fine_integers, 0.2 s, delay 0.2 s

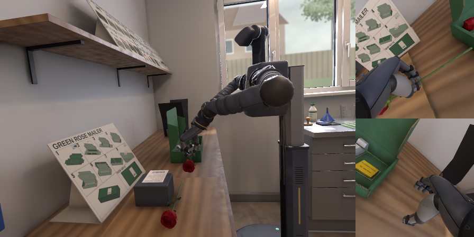R 411 -378 104, 8 0 -100, 100 -1 8, 80, tips 15 -1 124, 21 94 125, 4 94 125, -12 94 122, -28 95 107. L 429 298 110, -4 -1 -100, -100 2 4, 0, tips 15 -37 124, 23 -53 125, 6 -52 125, -10 -42 56, -22 -42 50. Base. Camera 340 1214 393, 15 -98 -13, -99 -14 -8
41147,-37754,10363,21867,21715,917,7989,1485,-83,12441,2085,9384,12546,380,9429,12541,-1245,9434,12196,-2814,9510,10703,42917,29777,10962,21736,-22205,-373,27,1525,-3701,12359,2315,-5255,12502,631,-5201,12484,-990,-4222,5588,-2190,-4200,5046,0,0,0

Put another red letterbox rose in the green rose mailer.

41169,-37760,10338,21873,21722,924,7998,1498,-28,12440,2082,9402,12544,384,9447,12542,-1241,9452,12194,-2817,9527,10700,44082,20000,11250,21271,-21889,-1154,0,1633,-5140,11840,2226,-4621,12226,511,-4507,12112,-1001,-4238,5577,-2122,-4118,5077,1,3,0
